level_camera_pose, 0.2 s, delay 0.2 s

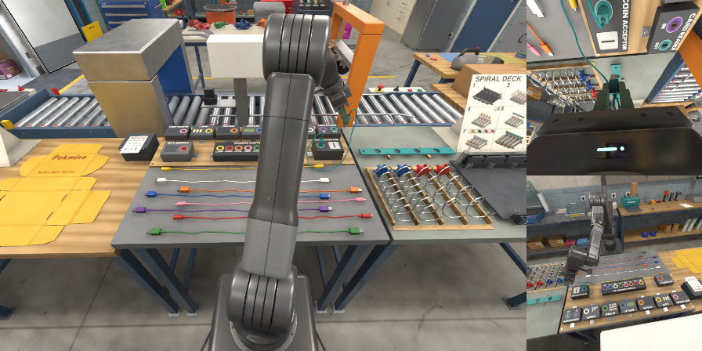R 295 426 721, 53 85 0, -2 2 100, 17. Base. Head 0 45. Camera 1452, 0 71 71, 100 0 0
R574607430553585500498502600017 B500500500 E500500

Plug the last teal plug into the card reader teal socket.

R575609455562579501498501600000
